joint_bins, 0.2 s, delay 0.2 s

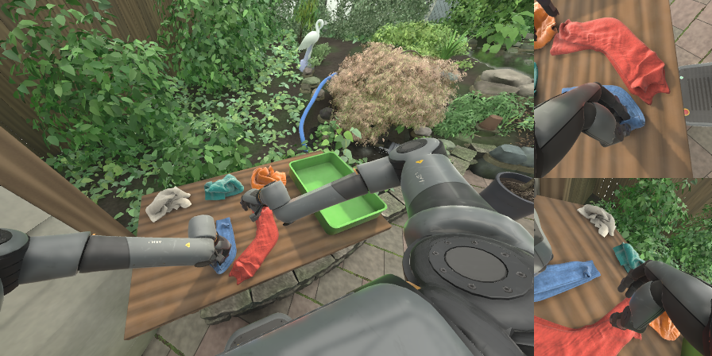R joints 60 61 -100 113 16 -39 82, 517 -100 123, -1 0 -100, 91 42 -1, 40, tips 17 19 124, 26 75 125, 6 75 125, -15 75 121. L joints 69 42 -109 109 57 -51 38, 395 79 44, -30 46 -84, -47 69 55, 4, tips 17 -39 122, 25 -59 124, 6 -60 124, -13 -56 121. Torso joints 773. Base. Camera 126 -27 747, 64 -23 -73, -33 -94 0

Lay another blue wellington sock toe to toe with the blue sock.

128 128 128 128 128 128 128 107 128 128 128 128 128 128 128 128 128 128 128 128 131 109 132 105 154 109 117 0 128 128 128 128 128 128 128 129 128 128 128 128 128 128 128 128
